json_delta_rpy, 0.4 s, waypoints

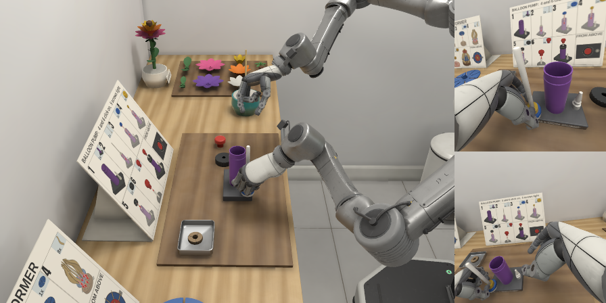R 676 -113 209, 12 66 -74, 98 -18 0, 16, tips 15 28 134, 17 73 135, 7 47 80, -11 43 72. L 665 60 60, 24 -34 -91, -82 -57 -1, 4, tips 18 -36 120, 19 -66 122, 7 -47 79, -11 -44 71. Base. Camera 569 1084 906, 12 -81 -58, -99 -14 -2

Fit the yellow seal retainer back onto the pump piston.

{"right": {"position": {"x": 2.6, "y": 0.2, "z": -1.4}, "rotation": {"roll": 0.0, "pitch": 0.1, "yaw": 0.0}, "grip": 0.16, "thumb": {"thumb_x": 0.1, "thumb_y": -0.4, "thumb_z": 0.3}, "index": {"index_x": 0.0, "index_y": 0.2, "index_z": -0.2}, "middle": {"middle_x": -0.1, "middle_y": 0.0, "middle_z": 0.0}, "ring": {"ring_x": 0.0, "ring_y": 0.0, "ring_z": 0.1}}, "left": {"position": {"x": -0.2, "y": -0.3, "z": 3.2}, "rotation": {"roll": 0.2, "pitch": 0.7, "yaw": 0.0}, "grip": 0.00, "thumb": {"thumb_x": 0.3, "thumb_y": -8.8, "thumb_z": -0.8}, "index": {"index_x": 1.1, "index_y": 9.4, "index_z": -2.2}, "middle": {"middle_x": 0.0, "middle_y": 0.0, "middle_z": -4.6}, "ring": {"ring_x": 0.0, "ring_y": 0.0, "ring_z": -4.2}}, "base": {"forward": 0.0, "left": -0.1, "turn_left": 0.0}}
